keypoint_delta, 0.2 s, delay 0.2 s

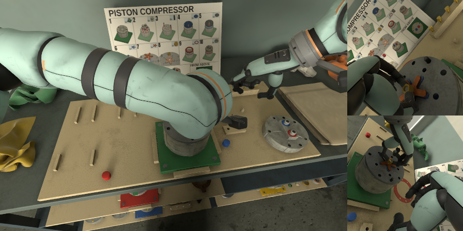R 177 262 271, 0 100 0, -95 -1 32, 18, tips 14 18 90, 14 61 91, 5 37 63. L 32 324 250, -1 100 5, 7 5 -100, 3, tips 15 -27 90, 15 -48 91, 5 -37 53. Base. Head -1 37. Camera 461, 0 78 63, 100 0 0

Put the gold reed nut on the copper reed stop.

R499500501505500498497500501t500500500i500500500m500500500 L501499508488499496517502477t501494498i501507497m500500500 B500500500
